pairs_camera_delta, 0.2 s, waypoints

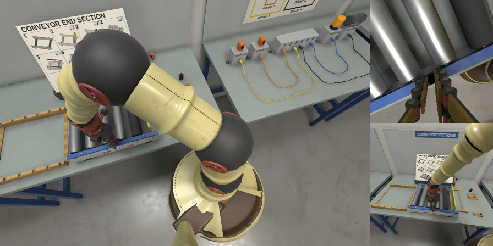R -352 97 843, 0 44 90, 99 10 -5, 11. Base. Camera 905, 0 -44 -90

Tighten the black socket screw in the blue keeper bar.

position x=+1 y=+0 z=+1 rotation rx=+0.0 ry=+3.6 rz=+7.1 grip=-11 | base forward=+0 left=+0 turn_left=+0.0
